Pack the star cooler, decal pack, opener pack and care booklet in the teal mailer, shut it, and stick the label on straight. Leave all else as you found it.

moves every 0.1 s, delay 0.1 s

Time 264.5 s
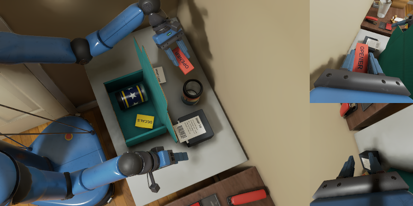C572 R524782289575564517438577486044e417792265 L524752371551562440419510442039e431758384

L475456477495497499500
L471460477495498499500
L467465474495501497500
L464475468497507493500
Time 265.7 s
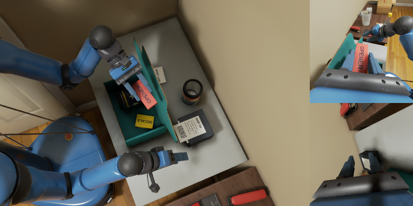C572 R524782289575564517438577486044e417792265 L491744335556558441420519443039e414777366

L501557502504488514500
L501556499503488513500
L500553495502489511500
L499544491500490508500
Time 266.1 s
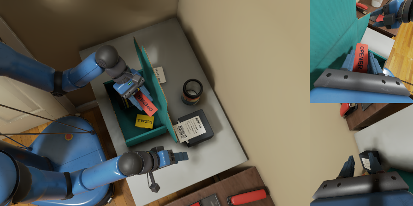C572 R524782289575564517438577486044e417792265 L492770335552572454429506430039e404783362

L499533489499492505500
L499518493
L499505498500499501500
hold
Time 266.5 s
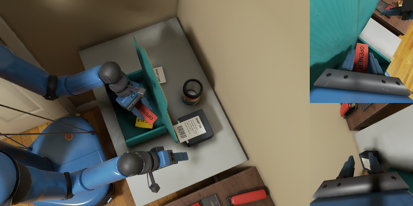C572 R524782289575564517438577486044e417792265 L492784332550576460437500422039e397786359

hold
hold
hold
L500512500
L500525500
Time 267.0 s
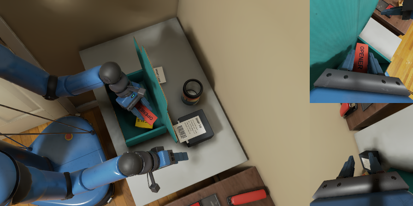C572 R524782289575564517438577486044e417792265 L491784332550577460437500422039e397786359

L500533500500499500500
L500535500
L500534500
L499531500
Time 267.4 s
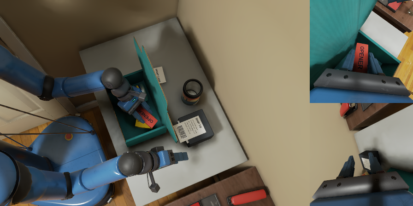C572 R524782289575564517438577486044e417792265 L492798332550577460438500422039e391788360

L499525500
L500517500
L500514500
L500513500500500500513
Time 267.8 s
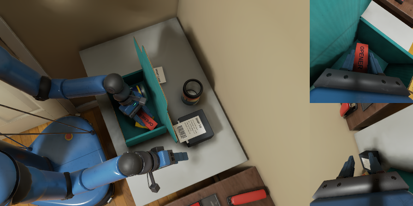C572 R524782289575564517438577486044e417792265 L492809332550577460438500422039e386789360

L499508500
L500502501
hold
hold
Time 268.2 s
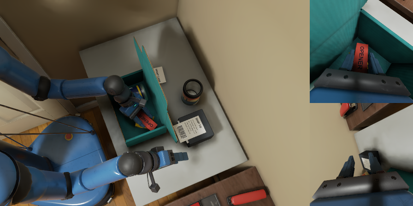C572 R524782289575564517438577486044e417792265 L492813332550577460438500422049e385790360

hold
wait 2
L499483499
L500465499
L500453500
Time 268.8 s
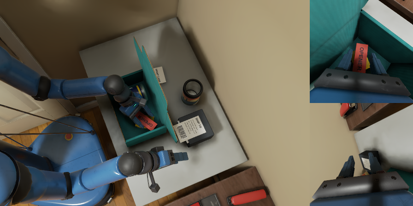C572 R524782289575564517438577486044e417792265 L492810332550577460438500422052e386790360

L498448501500500500532
L493447504
L487449508501500499500
L484449509500502497500
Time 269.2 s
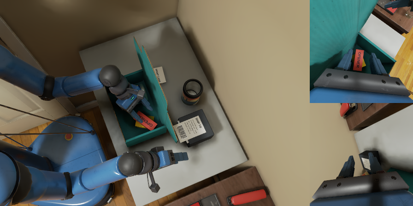C572 R524782289575564517438577486044e417792265 L490788332551576460438500421052e394787360

L485448509499504494500
L489446508498507491500
L494444505497509488500
L499443503496510486500
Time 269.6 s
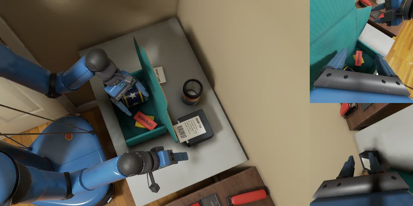C572 R524782289575564517438577486044e417792265 L484765336555571456434505425084e400785362

L502443503494510485500
L506444506492508485500
L513446510490505487500
L524457518488501492500
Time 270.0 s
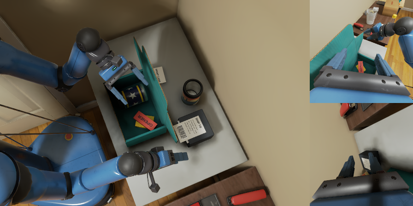C572 R524782289575564517438577486044e417792265 L485740338562554443427515434084e411779367

L534469526488498497500
L537482534492496500500
L536492540498495502500
L534499544504496503500
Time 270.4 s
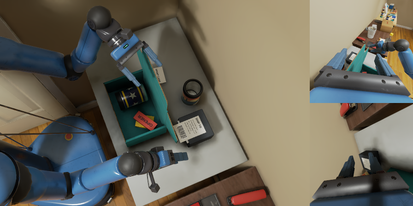C572 R524782289575564517438577486044e417792265 L498726349566541437428509431084e420771376

L532506545507497503500
L531516542506498503500
L529526537504500503500
L526535531501502502500
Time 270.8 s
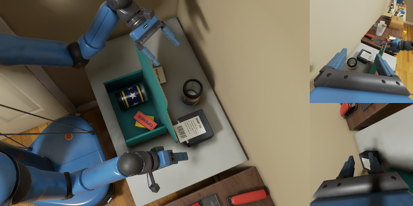C572 R524782289575564517438577486044e417792265 L512728368566548442431511429084e427763384

L523542525498503502500
L518547519497505502500
L514550516497507503500
L507552515499509504500
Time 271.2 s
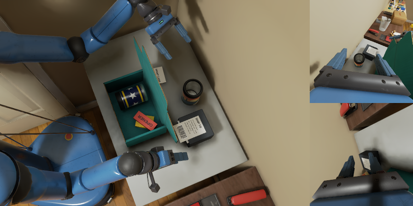C572 R524782289575564517438577486044e417792265 L523745379561549438426507433084e426761389

L499553516502511505500
L488552516508514506500
L478550515513516507500
L471549513514516506500
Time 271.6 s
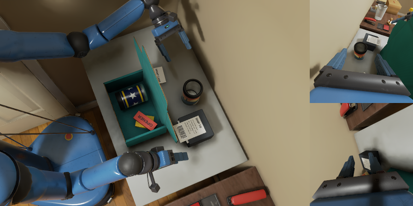C572 R524782289575564517438577486044e417792265 L523768386546555430415503447084e427759393

L469548511512515505500
L470548507506513504500
L474547503500511503500
L479540500497508502500
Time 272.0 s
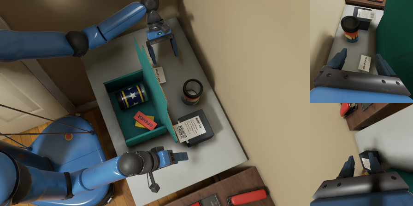C572 R524782289575564517438577486044e417792265 L510790391526568432405503468084e425760394

L484530499496505501500
L492516499498503501500
L498504500
L500499500500500500500
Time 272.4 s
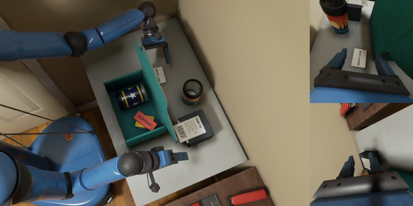C572 R524782289575564517438577486044e417792265 L503804391518565427403500477084e423762395

hold
L500502499
L501514495
L502527491
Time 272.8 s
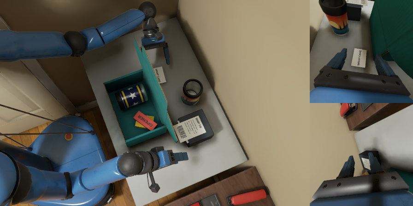C572 R524782289575564517438577486044e417792265 L503804391518565426403500477084e423762395

L502530490
L502526492
L502521493
L501517495
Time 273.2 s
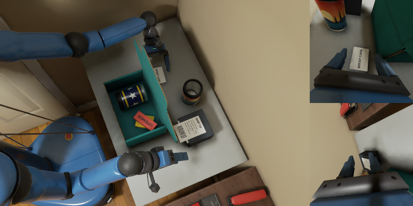C572 R524782289575564517438577486044e417792265 L504816387517565426403500477084e424761394

L500510497
hold
hold
L500499500500500500470
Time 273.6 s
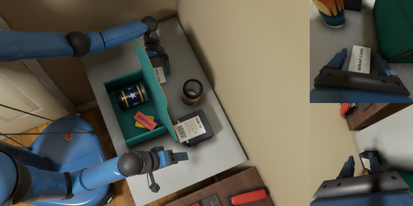C572 R524782289575564517438577486044e417792265 L504821385518565426403500477084e425760393

hold
hold
hold
hold
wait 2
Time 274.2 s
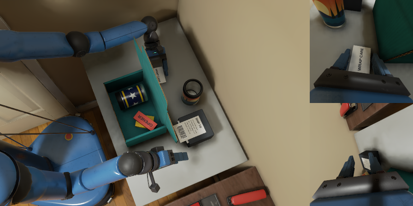C572 R524782289575564517438577486044e417792265 L504821385518565426403500477059e426760393

hold
hold
hold
R500498500 L500498500
R500493500e500493500 L500494500e500494500
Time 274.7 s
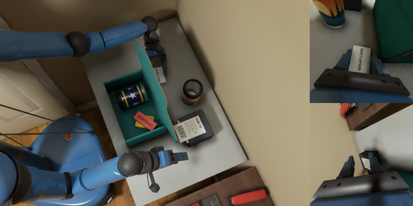C572 R524782289575564517438577486044e417792265 L504820385518565426403500477057e426760393

R500486500e500486500 L500487500e500486500
R500480500e500481500 L500480500e500482499
R499476499e503480500 L499475500e498483499
R499475499e503480500 L499475500e498483499
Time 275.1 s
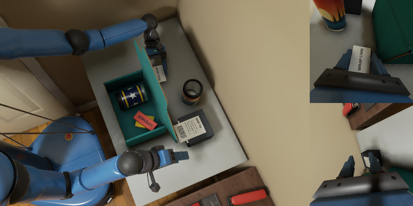C572 R524777289575564517438577486044e418787265 L504815385518565426403500477057e425755393

R500478500e501480500 L499478500e499482499
R500481500e500480500 L500480500e500480500
R500481500e500480500 L500481500e500480500
R500482500e499480500 L500482499e500480500
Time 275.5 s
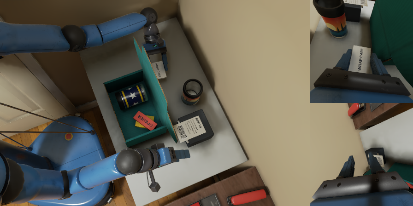C572 R524767289575564517438577486044e419778265 L504805386518565426403500477057e425747393

R500480500e500480500 L500480499e500480499
R499480500e500480500 L500480500e500480500
R499480500e500480500 L500480500e500481500
R500481500e499480500 L500481500e500481500
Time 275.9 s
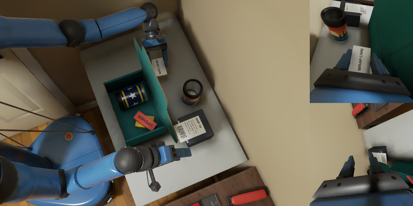C572 R524758289575564517438577486044e419769265 L504796385518565426403500477057e425738393

R500481500e499480500 L499481500e500480500
R500483500e498480499 L499483500e501479500
R500487500e496481499 L500487500e502478501
Re497489499 L500493500e502487501
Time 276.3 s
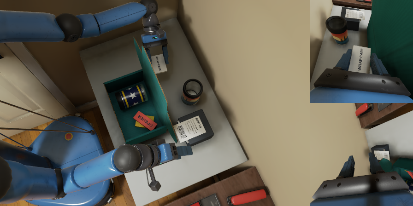C572 R524750289575564517438577486044e418760265 L504788385518565426403500477057e425729393

hold
hold
R500498500
hold
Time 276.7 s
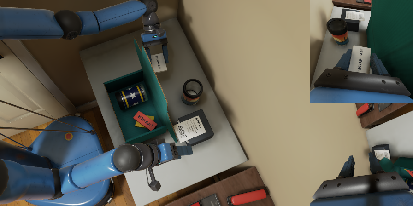C572 R524749289575564517437577486044e417758265 L504787385518565426403500477057e425726393

L500498500
L506486496499499500500
L514471491498498501500
L517460485498496501500
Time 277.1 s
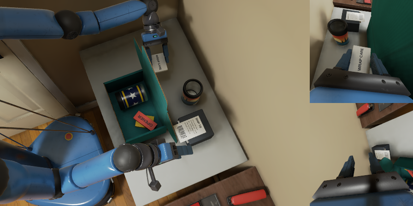C572 R524748289575564517438577486044e417758265 L505785385518565426403500476057e426726393

L516455480498493501500
L513454476498491502500
L511454475498490502500
L508453476498491500500
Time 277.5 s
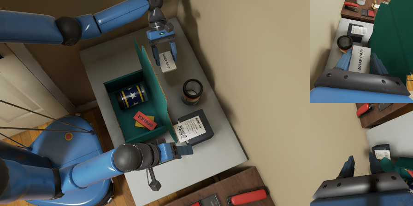C572 R525748289575564517437577486044e417758265 L512766377524564427406497467057e425729388

L505453477499492499500
L503452477499494498500
L501452478499496497500
L494454477499497498500
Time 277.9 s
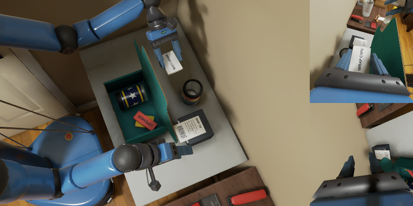C572 R524748289575564517438577486044e417758265 L515745366533563430411497455057e423733382

L487457474499496500500
L477465471497495504500
L467475469495495507500
L462489468495496509500
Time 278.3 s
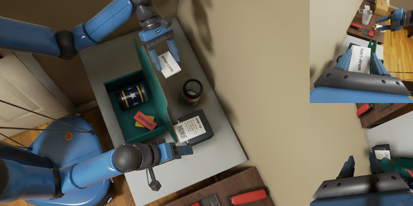C572 R524748289575564517438577486044e417758265 L509727355538562431414496449057e423735378

L460502468495497510500
L465517469496501507500
L473531470497505502500
L482541474499507499500
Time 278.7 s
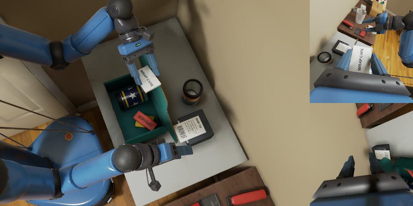C572 R524748289575564517438577486044e417758265 L493727341533561428417482447057e414743371

L488546478500508496500
L493550483502509494500
L496552487504508493500
L499552493507506493500
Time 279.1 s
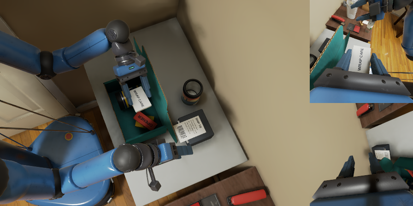C572 R524748289575564517438577486044e417758265 L487747331527560425411487457057e401750366

L502553498509504494500
L504553503511503495500
L506552505512502496500
L506546505511500501500
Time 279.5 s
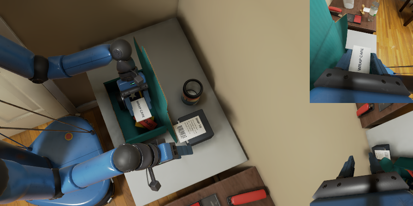C572 R524748289575564517438577486044e417758265 L488770330528566431407500463057e395753364

L504536503509499506500
L503521501506499506500
hold
hold
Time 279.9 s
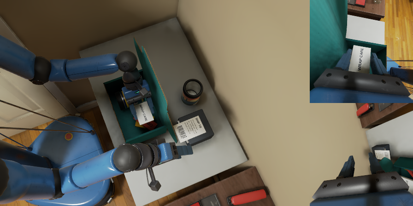C572 R524748289575564517438577486044e417758265 L490787331524576440407500464057e397752363

hold
hold
hold
L500515500
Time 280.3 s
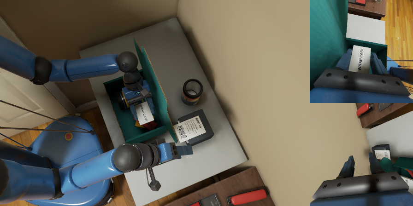C572 R524748289575564517438577486044e417758265 L490787331524577440407500463057e397752363

L500530500
L500537500
L500537500
L499531500
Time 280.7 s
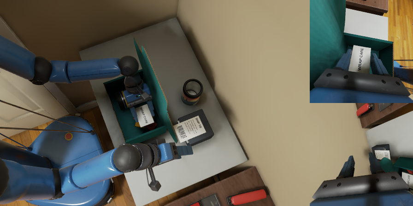C572 R524748289575564517438577486044e417758265 L490797331524577440407500463057e396752363

L500522500
L500517500
L500515500500500500512
L500509500
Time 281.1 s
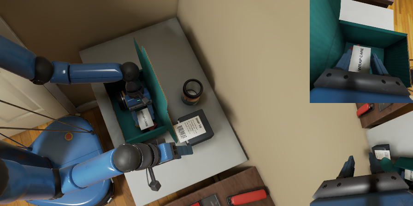C572 R524748289575564517438577486044e417758265 L490809331524577440407500463057e397752363

L500503501
hold
hold
hold
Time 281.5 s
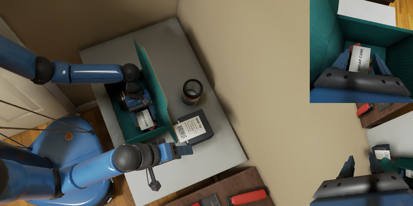C572 R524748289575564517438577486044e417758265 L490811331524576440407500463069e397752363

hold
hold
L500483500
L500465500
L499453500
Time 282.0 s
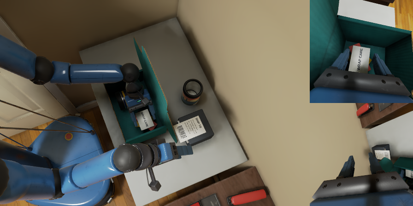C572 R524748289575564517438577486044e417758265 L490808331524576440407500463069e397752363

L498449502501502497474
L495455511506510486500
L492464521512518474500
L490472527516523468500
